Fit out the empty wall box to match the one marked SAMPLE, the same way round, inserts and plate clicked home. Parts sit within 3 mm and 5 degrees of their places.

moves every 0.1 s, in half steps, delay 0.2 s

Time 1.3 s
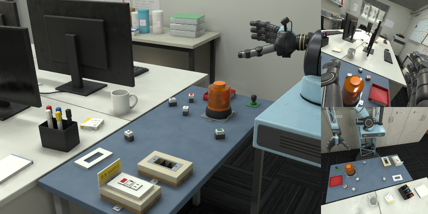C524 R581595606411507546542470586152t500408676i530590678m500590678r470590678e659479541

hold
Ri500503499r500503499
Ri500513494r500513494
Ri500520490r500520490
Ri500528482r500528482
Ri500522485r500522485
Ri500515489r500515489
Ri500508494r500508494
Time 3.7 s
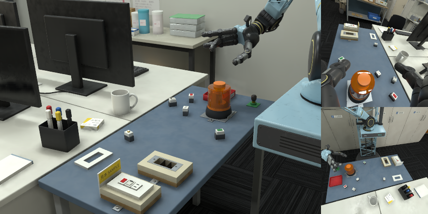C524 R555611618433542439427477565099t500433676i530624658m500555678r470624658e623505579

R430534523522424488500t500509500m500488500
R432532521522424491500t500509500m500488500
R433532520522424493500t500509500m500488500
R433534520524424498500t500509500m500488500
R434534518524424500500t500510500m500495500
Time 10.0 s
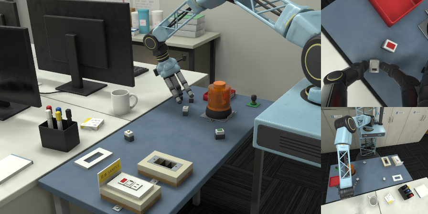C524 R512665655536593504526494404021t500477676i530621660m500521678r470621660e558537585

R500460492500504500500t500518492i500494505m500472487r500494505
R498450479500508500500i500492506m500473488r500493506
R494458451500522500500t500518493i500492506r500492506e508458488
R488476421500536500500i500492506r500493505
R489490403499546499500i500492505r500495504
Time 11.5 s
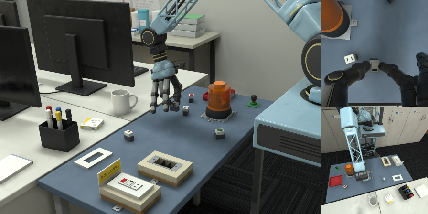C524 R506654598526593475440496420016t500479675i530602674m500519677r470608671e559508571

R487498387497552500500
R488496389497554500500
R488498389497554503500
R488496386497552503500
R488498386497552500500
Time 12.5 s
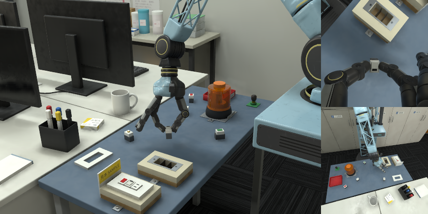C524 R499652539494593465400495503016t500479675i530602674m500519677r470608671e559486552

R488498389499550501500
R489502400499546501500
R492504417499538501500
R496508448499522501500
R499508477499510501500
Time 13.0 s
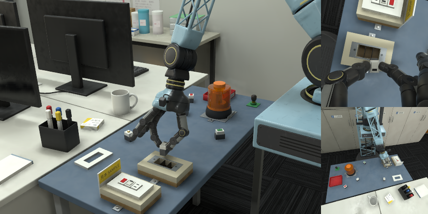C524 R496652508478593472414494550016t500479675i530602674m500519677r470608671e555481541

hold
hold
hold
hold
R501502501
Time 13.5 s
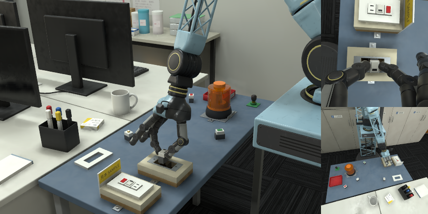C524 R496653503475593473418494557016t500479675i530602674m500519677r470608671e554482543

R503502500501500499500
R504502498
R503502497
R503506500500502500500
R500508500
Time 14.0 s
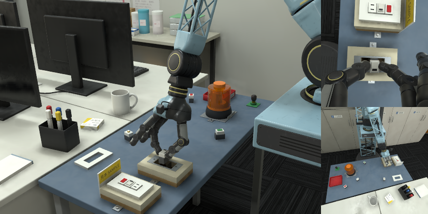C524 R496654503476593474418494557016t500479675i530602674m500519677r470608671e553482542

R500508500
R500508500
R500508500
R500506500
hold
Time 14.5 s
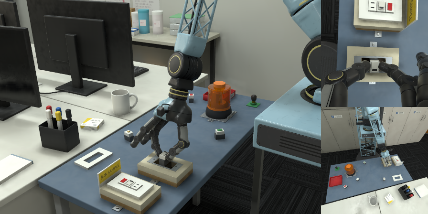C524 R496656503475593474418495557016t500479675i530602674m500519677r470608671e552484544

hold
hold
R500502500
R500504500
R500510500
R500512500t500513495i500499500m500479491
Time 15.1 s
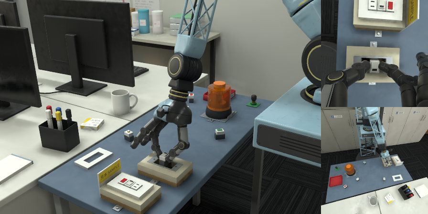C524 R496657503476593474418495557016t500479675i530602674m500519677r470608671e552485544

R500510500t500504499m500493498
R500506500t500499500i500501500m500500501
Ri500501500m500501500
hold
R501494499t500499500m500500499
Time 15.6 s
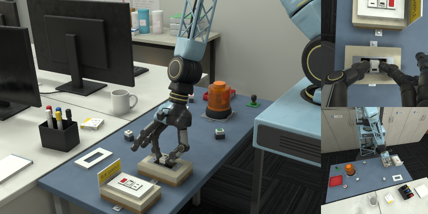C524 R496659503475593474418494557018t500478675i530601674m500520678r470608671e551487546

R501486499t500498499m500502499
R501478499t500497499
R504476498
R517484491t500499500i500508495m500502500r500506496
R529496483t500499501i500515490m500502501r500507495
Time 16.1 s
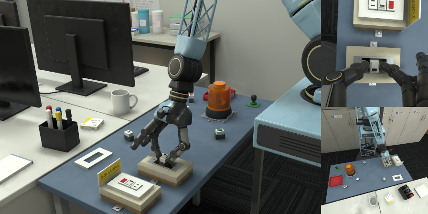C524 R496656503475593474418494557024t500475675i530601674m500522677r470608671e553483543

R526502483t500499501i500516489r500513490
R515504489t500499501i500515489
R507512495i500510492r500509493
R503520500i500507494
R500518500r500505495
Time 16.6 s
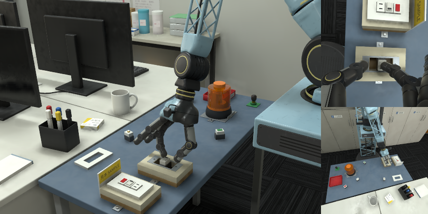C524 R501655500475593474418494557028t500473675i530619662m500524678r470618663e554484545

R501518499m500502502
R503518500i500502498
R503516500m500503503
Rm500503504
hold
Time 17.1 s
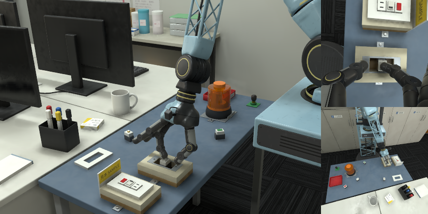C524 R501656500474593475418492557027t500473676i530623659m500523675r470624657e554485547

R503514500m500504505
R503506500
R503496503t500496500i500503497m500508505
R503480514498506496500t500494500m500512504
R504468534498512496500m500512502
R511472565501520496500m500504499
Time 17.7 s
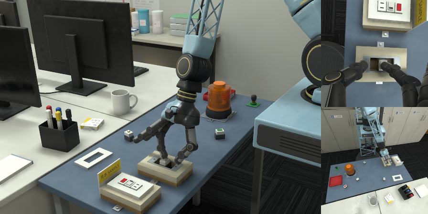C524 R502655500475593475418493557032t500472676i530622659m500527680r470624657e556483545

R515488593501528496500m500498497
R519500610501532496500i500504496m500496497
R521502614501534496500
R521502614504534496500
R521502614504534496500
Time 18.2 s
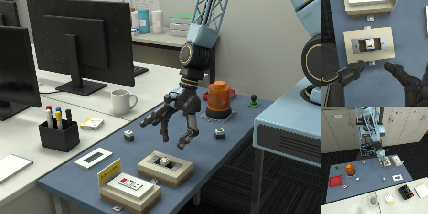C524 R505651519473594480431495572041t500468676i530622659m500532678r470624657e565478545

R519504612504534496500
R519504612501536496500
R518502614501536496500
R518502614503534494500
R519502612503534494500
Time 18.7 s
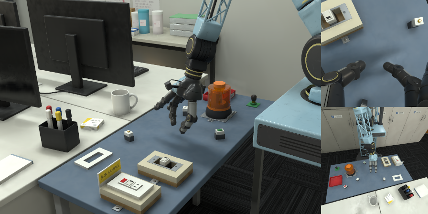C524 R509652549472595490457496590040t500467676i530622659m500531678r470624657e571478548

R519502612501534496500
R519502612501534496500
R518504614503534494500
R516504613503534494500e459520500
R518504614501534496500
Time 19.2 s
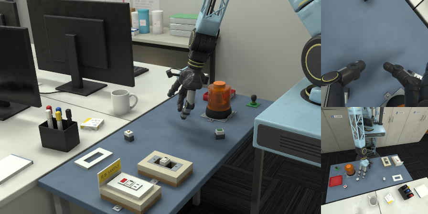C524 R515652582475597500490498599040t500467676i530622659m500531678r470624657e567480549

R517502608501534496500
R516502598500530494500
R510502572500522497500
R506502541501512499500
R504500517501506499500
